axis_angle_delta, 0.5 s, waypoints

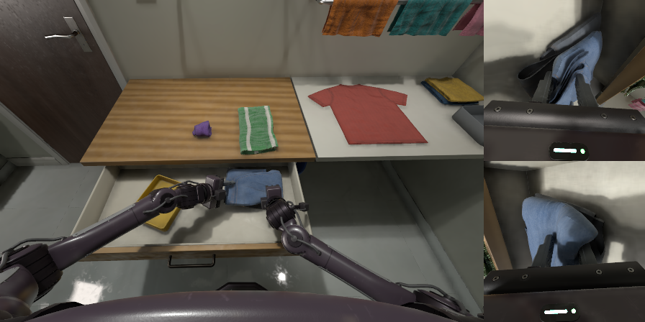R 498 -109 701, 71 0 -71, -70 -10 -70, 34. L 522 44 704, 49 -62 -61, 67 -17 72, 34. Base. Head 0 52. Camera 129 1 1384, 61 0 -79, 0 -100 0

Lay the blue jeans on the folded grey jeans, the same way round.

right position: -0.5 0.0 0.8; rotation: -0.01 1.00 0.01 3.0; gripper: 3.8
left position: -0.4 0.4 0.6; rotation: 0.10 0.99 0.09 2.1; gripper: 3.7
base: 0.0 0.0 0.0
head: 0.0 -0.1
